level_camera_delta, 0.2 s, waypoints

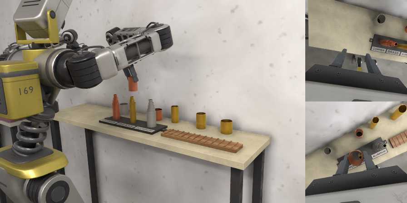R -99 181 1267, 30 93 22, 60 0 -80, 41. L -359 184 1379, 14 98 15, 76 -1 -65, 57. Base. Camera 393, -1 22 97, 100 4 0

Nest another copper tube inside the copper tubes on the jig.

R453499526500499500490 L462507522502502499500 B500500500
